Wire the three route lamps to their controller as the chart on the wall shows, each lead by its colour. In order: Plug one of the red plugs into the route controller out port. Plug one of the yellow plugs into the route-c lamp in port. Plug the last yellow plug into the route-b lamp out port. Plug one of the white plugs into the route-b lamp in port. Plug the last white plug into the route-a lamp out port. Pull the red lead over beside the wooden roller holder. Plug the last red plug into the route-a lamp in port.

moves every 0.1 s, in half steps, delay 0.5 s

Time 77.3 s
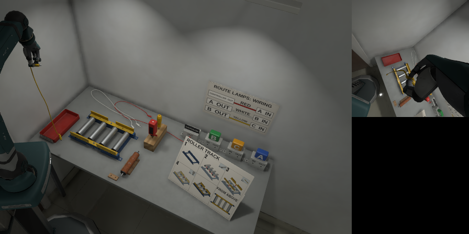C547 R356702495504592461499539592001t518535606i519556608m507545562e353663402

B563498464
B558498468
B550499473
B539499478
B527499484
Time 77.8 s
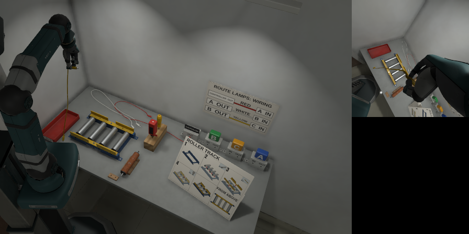C547 R400702494499592461510539591001t518535606i519556608m507545562e384663402

B514500492
B507500500
B512500505
B524500509
B536500513
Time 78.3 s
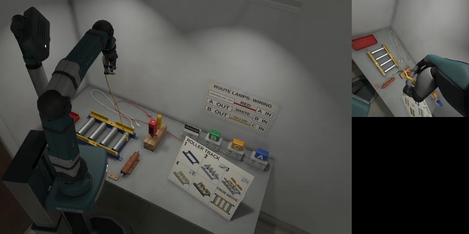C547 R439702488494592461520539590001t518535606i519556608m507545562e413663399

B546500517
B555501521
R498500501 B561501524
B566501524
B567501524
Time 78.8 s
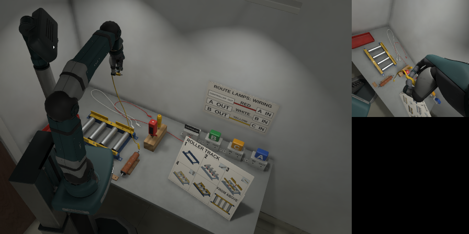C547 R446702488495592461520539590001t518535606i519556608m507545562e422663398

R500500500500500500500 B566502525
B563501523
B558501520
B550501517
B540501515
